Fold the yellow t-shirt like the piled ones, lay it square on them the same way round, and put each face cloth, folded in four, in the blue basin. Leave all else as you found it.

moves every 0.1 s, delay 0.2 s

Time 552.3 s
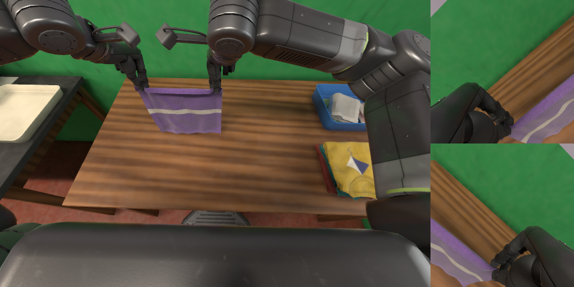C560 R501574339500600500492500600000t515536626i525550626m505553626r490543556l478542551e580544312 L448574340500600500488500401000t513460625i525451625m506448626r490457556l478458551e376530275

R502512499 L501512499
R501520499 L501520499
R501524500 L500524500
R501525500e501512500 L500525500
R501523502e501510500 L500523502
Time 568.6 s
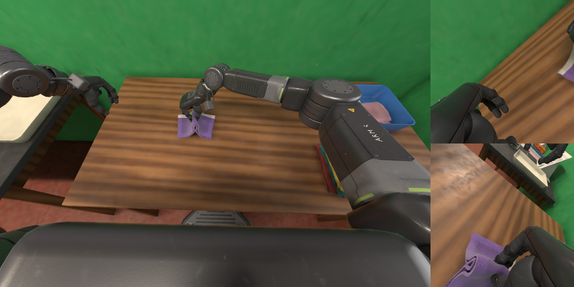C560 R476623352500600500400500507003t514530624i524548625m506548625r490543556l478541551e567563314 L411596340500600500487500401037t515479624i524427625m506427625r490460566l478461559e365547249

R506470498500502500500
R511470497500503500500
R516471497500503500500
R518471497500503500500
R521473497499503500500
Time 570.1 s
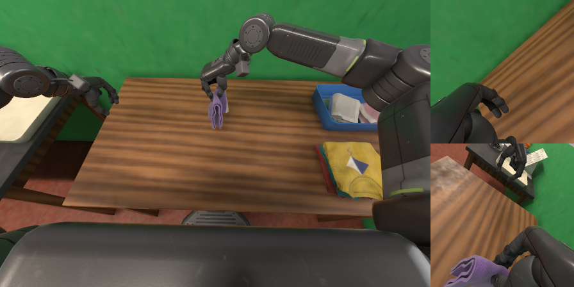C560 R501593349500600501402500520003t514530624i524548625m507548625r490543556l478542551e593547307 L411596341500600500487501401037t515479624i524427625m506427625r490460566l478461559e365547249

R530492496500503500500
R531493495500503500500
R532494495500504500500
R532494495500504500500
R533495496500503500500
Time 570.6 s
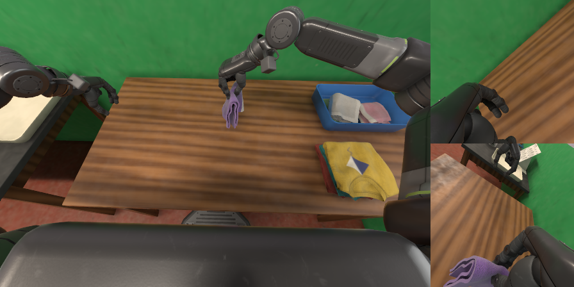C560 R515589348500600500404500526003t514530624i524548625m507548625r490543556l478542551e605545300 L411596340501600500487500401037t515479624i524427625m506427625r490460566l478461559e365547249

R532496496500503500500
R529498496500503500500
R524499497
R518499497499501500500e510498490
R510499498
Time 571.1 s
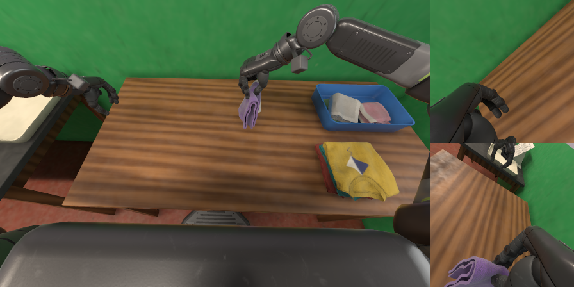C560 R530588346500600501405500532003t514530624i524547625m507548625r490543556l478542551e614546292 L411596341500600500487501401037t515479624i524427625m506427625r490460566l478461559e365547249

hold
hold
hold
hold
R501499499501501500500
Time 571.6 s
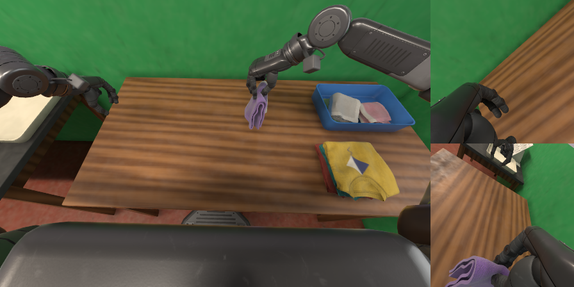C560 R533588346500600500405500532003t514530624i524547625m507548625r490543556l478542551e616545290 L411596340500600500487501401037t515479624i524427625m506427625r490460566l478461559e365547249

hold
hold
hold
hold
hold
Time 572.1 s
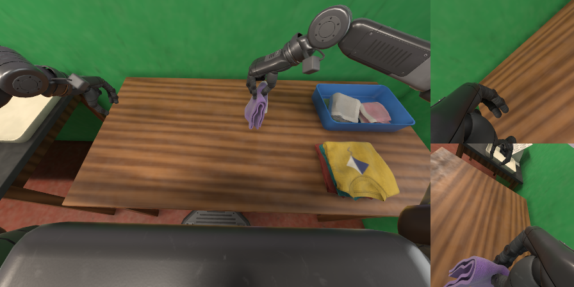C560 R533588346500600500406500533003t514530624i524547625m507548625r490543556l478542551e616545290 L411596340500600500487501401037t515479624i524427625m506427625r490460566l478461559e365547249

hold
B500496500
B500489500
B500481500
L505497499500500501500 B500472500
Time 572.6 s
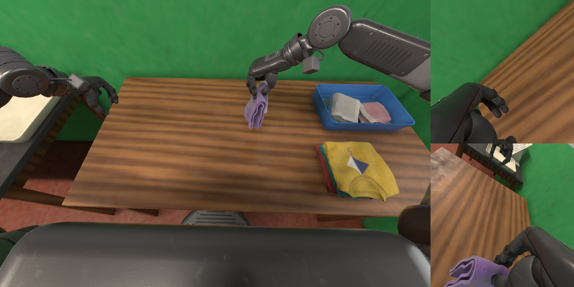C560 R534587346500600500406500533003t514530624i524547625m507548625r490543556l478542551e618545290 L411596340501600500487501401037t515479624i524427625m506427625r490460566l478461559e366547249

B500464500
B500457500
B500450500
B500445500
B500441500
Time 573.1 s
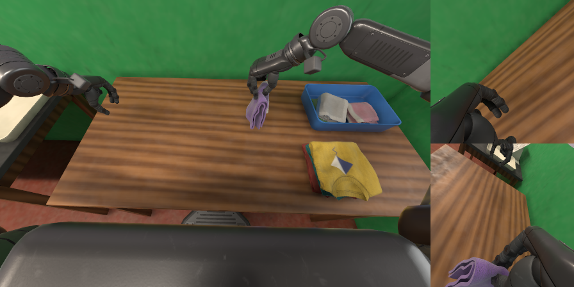C560 R534588346500600500406500533003t514530624i524547625m507548625r490543556l478542551e620546290 L411596340500600500487500401037t515479624i524427625m506427625r490460566l478461559e368547250

B500436500
B500434500
B500432500
B500432500
B500432500
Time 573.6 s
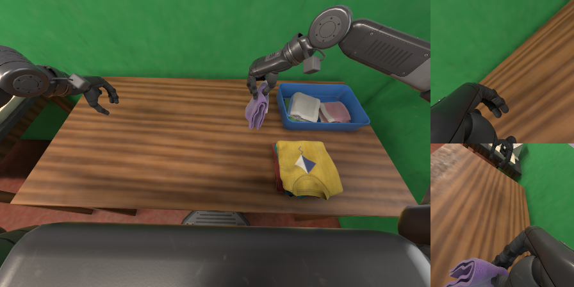C560 R534588346500600500406500533003t514530624i524547625m507548625r490543556l478542551e620545290 L411596340500600500487500401037t515479624i524427625m506427625r490460566l478461559e369547250

B500433500
B500436500
B500438500
B500443501
B500449501
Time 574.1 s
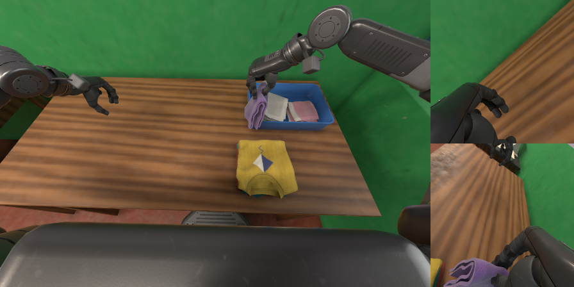C560 R533588346500600500406500533003t514530624i524547625m507548625r490543556l478542551e616545290 L411596340500600500487500401037t515479624i524427625m506427625r490460566l478461559e364547250

B500455500
B500462499
B500469500
B500477500
B500486500
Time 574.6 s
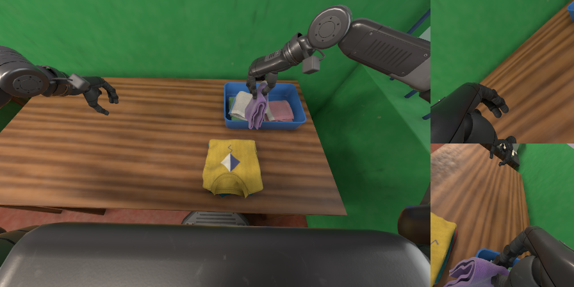C560 R533588346500600500406500533003t514530624i524547625m507548625r490543556l478542551e617545290 L410596340500600500487500401037t515479624i524427625m506427625r490460566l478461559e365547250

B500494500
hold
hold
hold
hold
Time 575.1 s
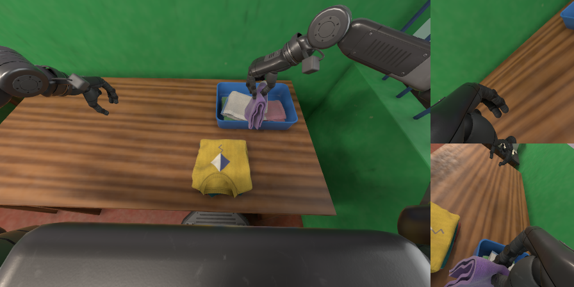C560 R533588346500600500406500533003t514530624i524547625m507548625r490543556l478542551e616545290 L410596340500600500488500401037t515479624i524427625m506427625r490460566l478461559e364547250

hold
hold
R504499502
R509499506
R515499511500499500500
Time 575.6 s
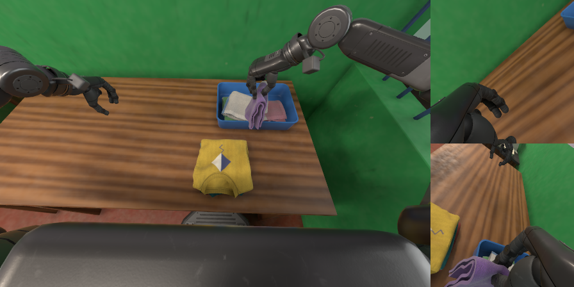C560 R533588346500600500406500533003t514530624i524547625m507548625r490543556l478542551e616545290 L411596340500600500487500401037t515479624i524427625m506427625r490460566l478461559e364547250

R519500514
R523501517500499500500
R525502518500499500500
R526502518
R526502518500499500500
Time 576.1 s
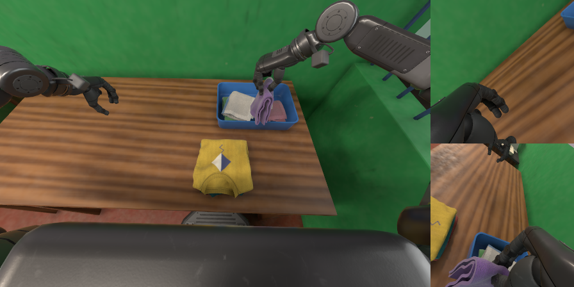C560 R542588352500600500405500532003t514530624i524547625m507548625r490543556l478542551e616547290 L411596340500600500487500401037t515479624i524427625m506427625r490460566l478461559e365547250

R526503518500499500500
R525503518500498500500
R525504518500498498500e495499505
R524505517500499496500
R524507516500499495500
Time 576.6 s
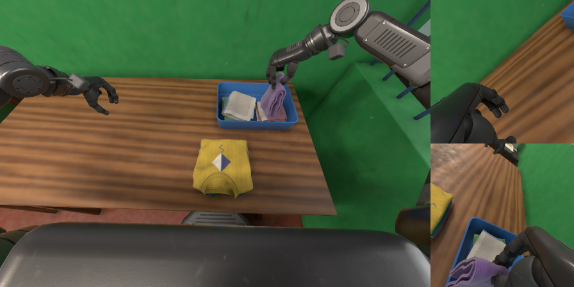C560 R554590362500600500404500529003t514530624i524547625m507548625r490543556l478542551e615549291 L411596340500600500487500401037t515479624i524427625m506427625r490460566l478461559e365547250

R523510515500498495500
R522512514500498495500
R520511513500499496500
R515509510500499497500
R511507506
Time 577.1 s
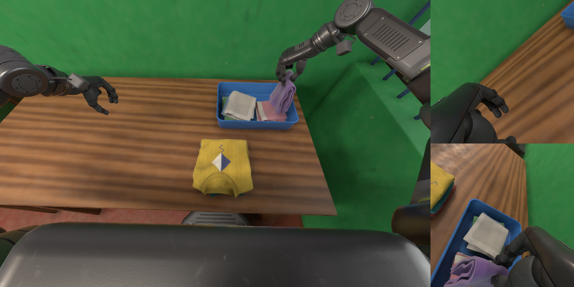C560 R565594370507600500404507527003t514530624i524547625m507548625r490543556l478542551e611550295 L411596340500600500487500401037t515479624i524427625m506427625r490460566l478461559e365547249

R506503502500500498500
R503500500
hold
hold
hold
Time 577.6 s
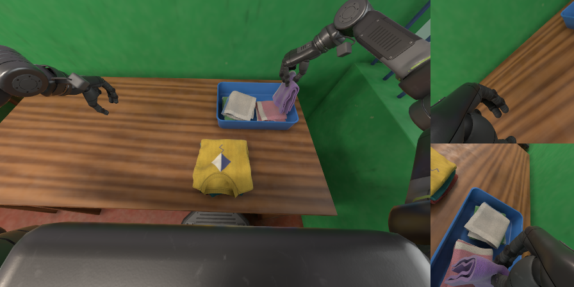C560 R569597372510599499404510526003t514530624i524547625m507548625r490543556l478542551e610550296 L411596340500600500487500401037t515479624i524427625m506427625r490460566l478461559e365547249

hold
R500499499
R499499499
hold
hold
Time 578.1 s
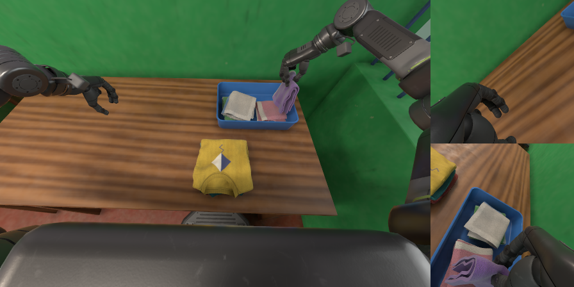C560 R569597373510599499404510526003t514530624i524547625m507548625r490543556l478542551e610550296 L411596340500600500487500401037t515479624i524427625m506427625r490460566l478461559e365547249

hold
hold
hold
hold
hold
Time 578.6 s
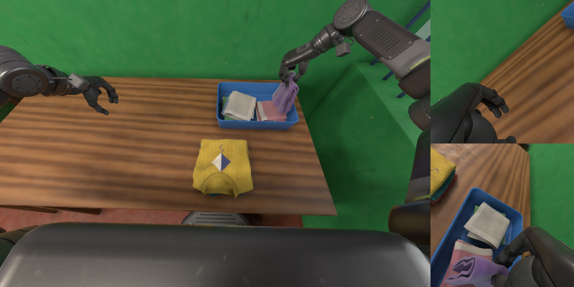C560 R569597373510599499404510526003t514530624i524547625m507548625r490543556l478542551e610550296 L411596340500600500487500401037t515479624i524427625m506427625r490460566l478461559e365547249

R502498499501500498500
R503498498501501495500
R503497497501503491500
R503498497500504488500
R503498497501504486500e498486501
